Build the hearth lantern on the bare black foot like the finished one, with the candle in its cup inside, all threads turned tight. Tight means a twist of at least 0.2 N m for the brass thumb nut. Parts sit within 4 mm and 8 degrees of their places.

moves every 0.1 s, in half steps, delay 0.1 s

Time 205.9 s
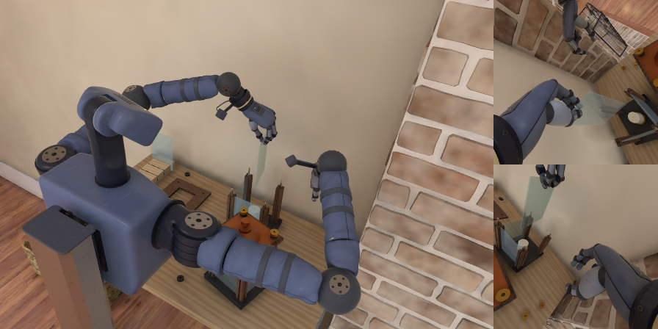C538 R563700480501600505519495598038t515521624i524573626m506574626r490540566l479539559e558680378 L529688524518596522412506546000t515458624i522446625m505447625r490459557l479462554e427666536

L544532468501516498500e538508476
L522540484e514508491
L506540495500504497500e498510503
L498532499
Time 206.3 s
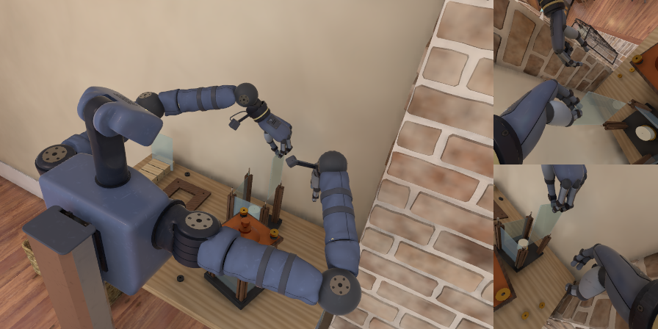C538 R564700480501600505519495598038t515521624i524573626m506574626r490540566l479539559e558680378 L537694517521596521417506555000t515458624i522446625m505447625r490459557l479462554e432668533

L497520500
L498510499
L500504500
L500500500
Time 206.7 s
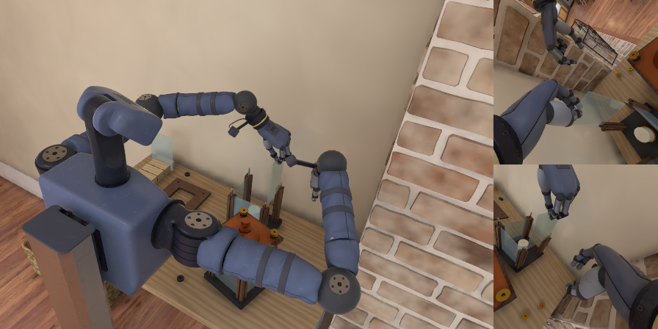C538 R563700480501600505519495598038t515521624i524573626m506574626r490540566l479539559e558680378 L537700517522595520417507556000t515458624i522446625m505447625r490459557l479462554e432670534

hold
hold
hold
hold
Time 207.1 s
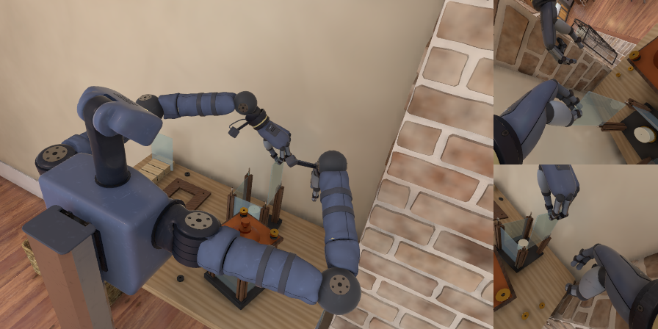C538 R563700480501600505519495598038t515521624i524573626m506574626r490540566l479539559e558680378 L537700518522595520417507556000t515458624i522446625m505447625r490459557l479462554e432670534

hold
hold
L498500499
L497502500
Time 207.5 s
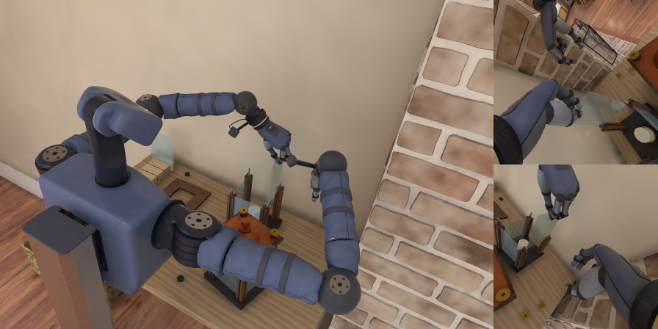C538 R563700480501600505519495598038t515521624i524573626m506574626r490540566l479539559e558680378 L537700517522595520417507556000t515458624i522446625m505447625r490459557l479462554e432670534

L497504500
hold
L498502499
hold
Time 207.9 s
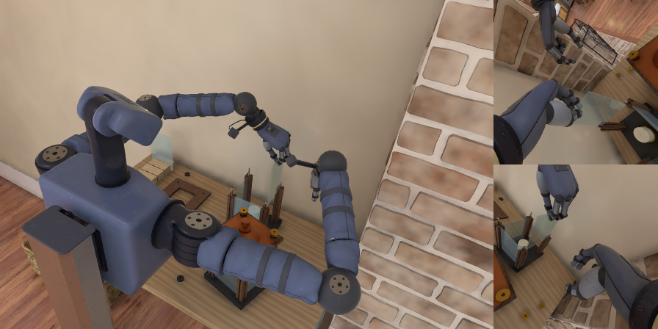C538 R563700480501600505519495598038t515521624i524573626m506574626r490540566l479539559e558680378 L537701517522595520417507556000t515458624i522446625m505447625r490459557l479462554e431671534

hold
L499500502
hold
hold
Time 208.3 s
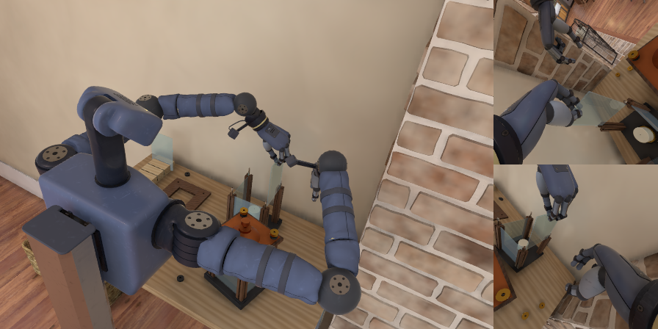C538 R563700480501600505519495598038t515521624i524573626m506574626r490540566l479539559e558680378 L537701517522595520417507556000t515458624i522446625m505447625r490459557l479462554e431671534

hold
L498498499
hold
hold
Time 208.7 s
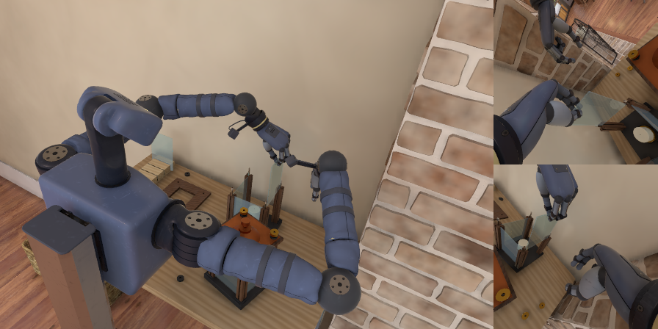C538 R563700480501600505519495598038t515521624i524573626m506574626r490540566l479539559e558680378 L537701517522595520417507556000t515458624i522446625m505447625r490459557l479462554e431671534

hold
hold
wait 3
L497500500
L497502500
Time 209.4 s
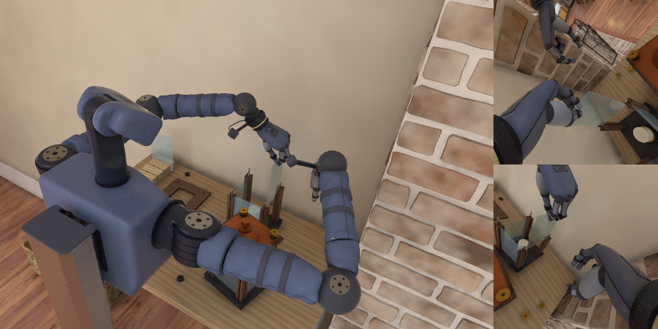C538 R563700480501600505519495598038t515521624i524573626m506574626r490540566l479539559e558680378 L537701517522595520417507556000t515458624i522446625m505447625r490459557l479462554e431671534

L499504502
hold
L498502499
L498504499
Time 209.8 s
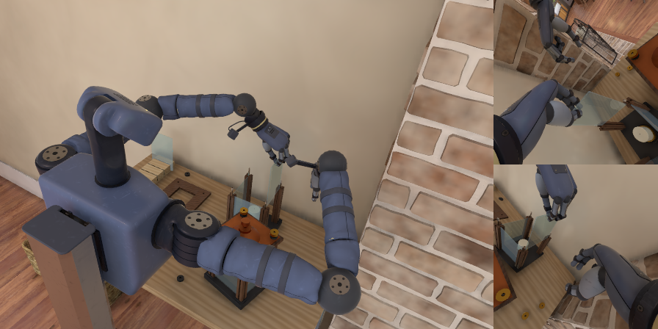C538 R563700480501600505519495598038t515521624i524573626m506574626r490540566l479539559e558680378 L537702518522595520417507556000t515458624i522446625m505447625r490459557l479462554e431671534

hold
hold
L500500500
hold
hold
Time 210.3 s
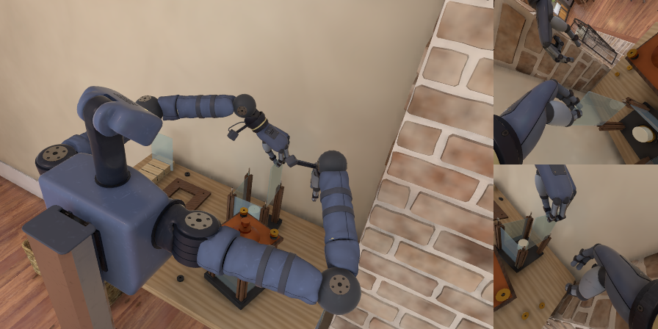C538 R563700480501600505519495598038t515521624i524573626m506574626r490540566l479539559e558680378 L537703518522595520417507556000t515458624i522446625m505447625r490459557l479462554e431672534

L498498499
hold
hold
L500504500
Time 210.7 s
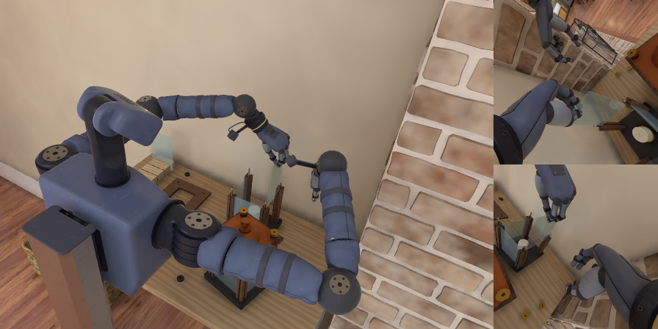C538 R563700480501600505519495598038t515521624i524573626m506574626r490540566l479539559e558680378 L537703518522595520417507556000t515458624i522446625m505447625r490459557l479462554e431672534

L500510500502502501500
L498518499
L500524497
L501536498500500503500
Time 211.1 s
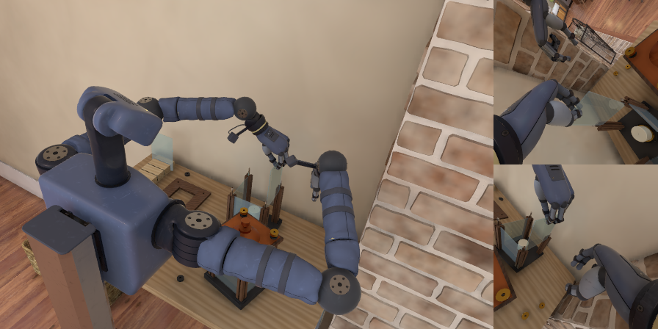C538 R563700480501600505519495598038t515521624i524573626m506574626r490540566l479539559e558680378 L537706517521595521418506556000t515458624i522446625m505447625r490459557l479462554e431673534

L500548500
L500558500
L498564499e494530505
L497568500e495528504
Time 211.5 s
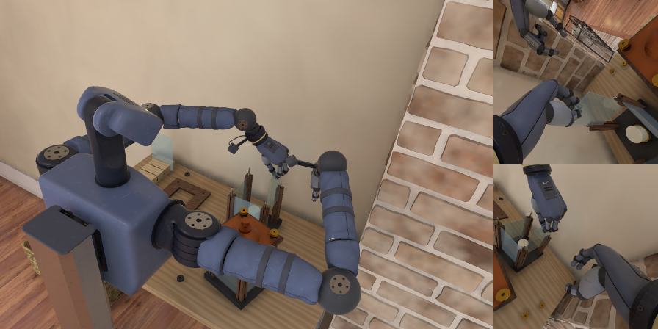C538 R563700480501600505519495598038t515521624i524573626m506574626r490540566l479539559e558680378 L537717517520596521418505556000t515458624i522446625m505447625r490459557l479462554e431679535

L497566500
L498566499
L500566500
L500564500
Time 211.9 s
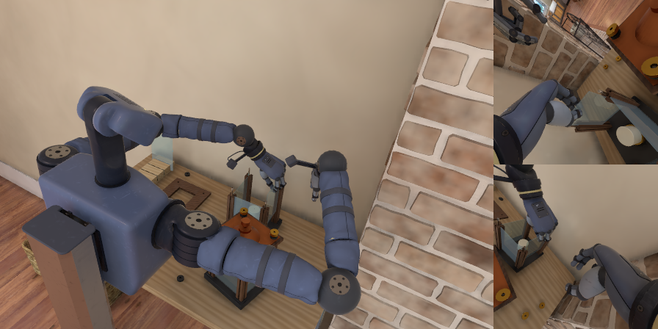C538 R563700480501600505519495598038t515521624i524573626m506574626r490540566l479539559e558680378 L537734517520596521418505556000t515458624i522446625m505447625r490459557l479462554e431688535

L498556499
L498540499
L500524500
L500514500
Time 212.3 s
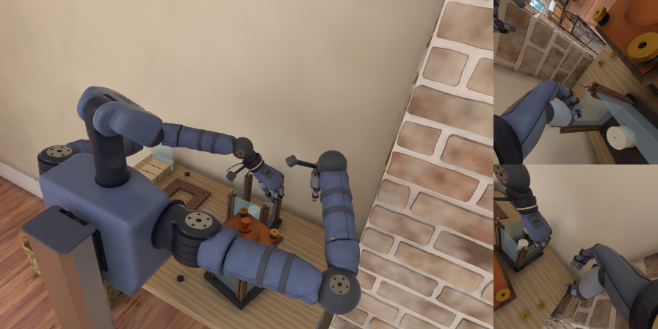C538 R563700480501600505519495598038t515521624i524573626m506574626r490540566l479539559e558680378 L537743517520596521418505556000t515458624i522446625m505447625r490459557l479462554e430693534

L498508499
L498502499
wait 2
L500500500
hold
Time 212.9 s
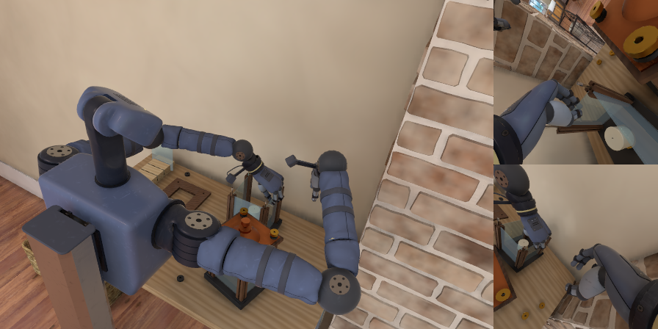C538 R563700480501600505519495598038t515521624i524573626m506574626r490540566l479539559e558680378 L537745517520596521418505556000t515458624i522446625m505447625r490459557l479462554e431694534

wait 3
Lt503476489i499512495m500511494l500501500
Lt501492497i500504498m500504498l500501500
Lt500501500i500499500m500499500l500499500
Lt500502500i499498500m500498500l500499500
Lt500503500i499497500m500497500
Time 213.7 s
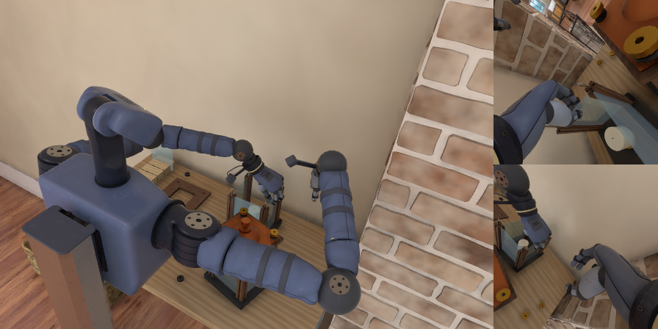C538 R563700480501600505519495598038t515521624i524573626m506574626r490540566l479539559e558680378 L537745517520596521418505556000t515460624i522445625m505446625r490459557l479462554e431694534

Lt500504500i499496500m500496500l501500500
Lt500508500i501493500m500493500r500500503l501500502
Li502495500m501494500r500501504l501500503
Lr500499505
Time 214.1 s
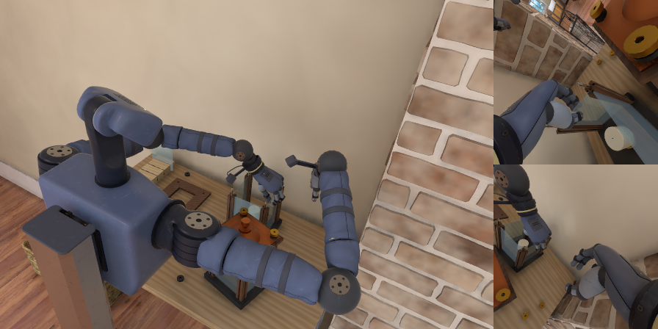C538 R563700480501600505519495598038t515521624i524573626m506574626r490540566l479539559e558680378 L537745517520596521418505556008t515464624i521440625m505442625r490459557l479461554e431694534

Lm501498500r500500505
Lr500500504l500500502
L499494502r500501503e499492502
L499484502r500500502e500486503
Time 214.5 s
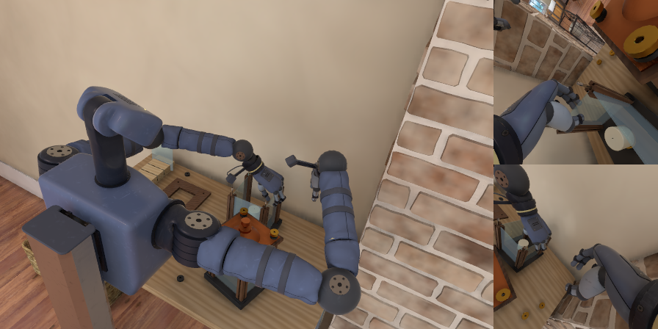C538 R563700480501600505519495598038t515521624i524573626m506574626r490540566l479539559e558680378 L537745517520596521418505556017t515469624i523437625m506437625r490459564l479462558e431694534

L497466500500496500500l500500501e495476506
L493450502498490499500r500500501e492466511
L484442515497482498500
L468446526496476499500l501499501
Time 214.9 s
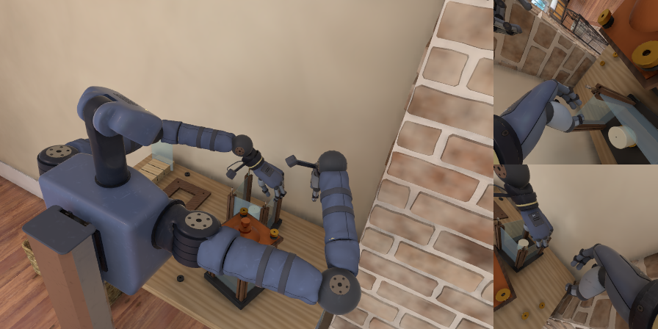C538 R563700480501600505519495598038t515521624i524573626m506574626r490540566l479539559e558680378 L536736518520596521415506552017t515469624i523437625m506437625r490460566l478462559e428687536

L448462544493470500500
L430480558493468500500
L420492568493468500500
L416498573493468500500e412494532
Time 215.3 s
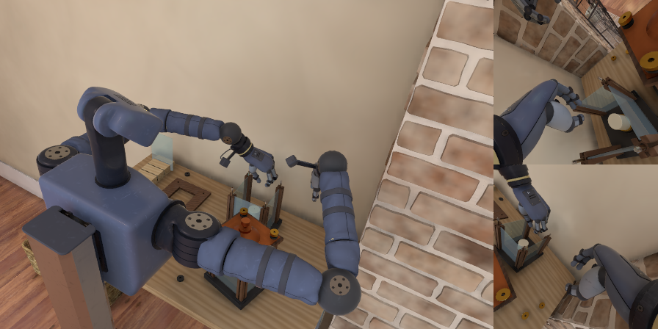C538 R563700480501600506519494598038t515521624i524573626m506574626r490540566l479539559e558680379 L526730527516596521406508534017t515469624i523437625m506437625r490460566l479461560e418683542

L415500571493466500500e411492526
L415500571494466498500e413494520
L415500571494468501500
L416500573494468501500
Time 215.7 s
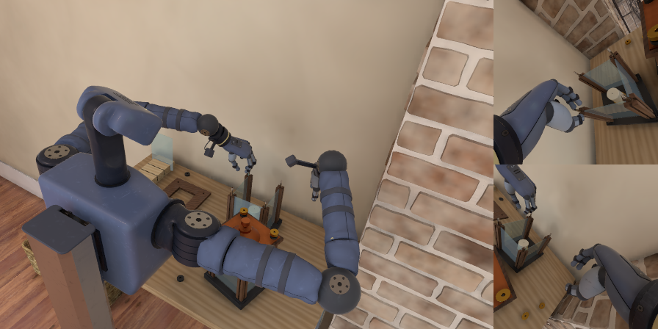C538 R563700480501600505519495598038t515521624i524573626m506574626r490540566l479539559e558680378 L507729542512597519401511509017t515469624i523437625m506437625r490460566l479461560e399682548

L416500573493468500500
L415502571493468500500
L415500571493466500500e428496496
L415498571494466501500e430492493
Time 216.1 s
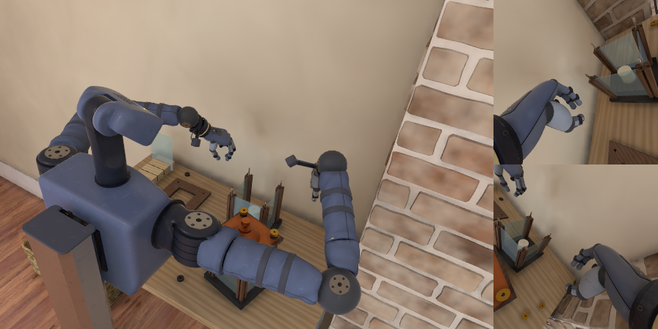C538 R563700480501600505519495598038t515521624i524573626m506574626r490540566l479539559e558680378 L489729558508598517402511484017t515469624i523437625m506437625r490460566l479461560e381683549

L416498573496468499500e433496490
L416500573494468498500e437496488
L415500571493468500500
L415500571493468500500
